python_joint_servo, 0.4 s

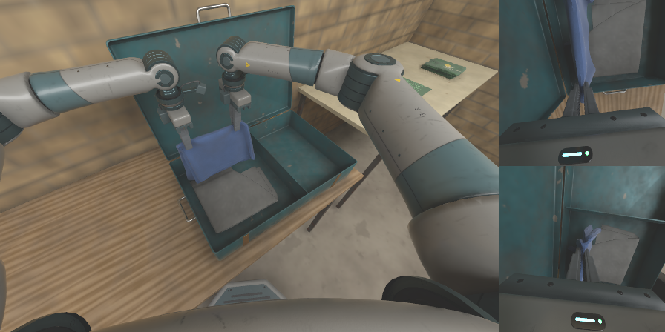R joints 89 12 -89 76 -94 87 -54, 694 -4 234, 6 2 -100, -89 -46 -6, 7. L joints 89 35 -90 104 86 -90 6, 610 167 237, 4 3 -100, -89 -46 -5, 9. Torso joints 772. Base. Head -5 52. Camera 132 -6 710, 61 -6 -79, -9 -100 0
right.servo_j([1.545, 0.213, -1.561, 1.325, -1.640, 1.523, -0.934])
right.gripper.move(0.007)
left.servo_j([1.551, 0.617, -1.567, 1.811, 1.498, -1.573, 0.098])
left.gripper.move(0.009)
torso.move(0.772)
base.move(0.000, 0.000, 0.000)
head.move(-0.089, 0.908)

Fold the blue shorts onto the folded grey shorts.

right.servo_j([1.496, 0.294, -1.584, 1.497, -1.709, 1.458, -0.837])
right.gripper.move(0.001)
left.servo_j([1.505, 0.611, -1.611, 1.918, 1.404, -1.533, 0.219])
left.gripper.move(0.005)
torso.move(0.777)
